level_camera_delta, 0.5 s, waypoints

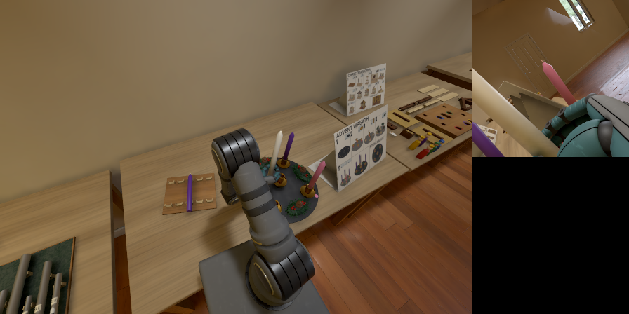R 153 594 478, 38 12 92, 93 0 -38, 16, tips 13 26 104, 18 54 105, 4 55 104. Base. Head -22 48. Camera 766, 0 74 67, 100 0 0

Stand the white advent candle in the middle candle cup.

R558504511513489495485t502518494i499489496m500494498
